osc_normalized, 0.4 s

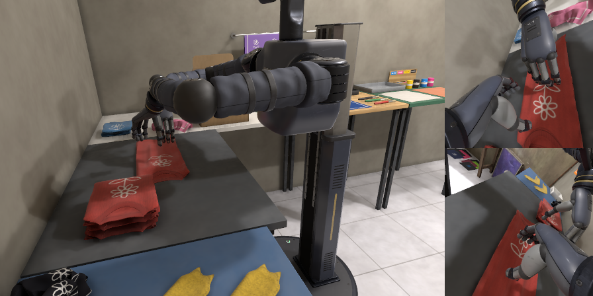R 438 -251 85, 0 0 -100, -2 100 0, 75, tips 15 1 124, 21 91 126, 4 92 126, -13 92 122, -28 94 108. L 508 -136 119, 3 -2 -100, -58 82 -4, 76, tips 15 -1 124, 21 -92 126, 4 -92 125, -13 -92 122, -27 -92 108. Base. Camera 484 847 457, -21 -90 -38, -97 25 -5

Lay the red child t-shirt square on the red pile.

[0.002, 0.017, -0.096, 0.000, 0.000, 0.000, -0.56, 0.000, 0.000, 0.000, 0.000, 0.000, 0.000, 0.000, 0.000, 0.000, 0.000, 0.000, 0.000, 0.000, 0.000, 0.000, 0.140, -0.274, -0.108, 0.022, 0.024, -0.417, -0.56, 0.000, 0.000, 0.000, 0.000, 0.000, 0.000, 0.000, 0.000, 0.000, 0.000, 0.000, 0.000, 0.000, 0.000, 0.000, 0.000, 0.000, 0.000]
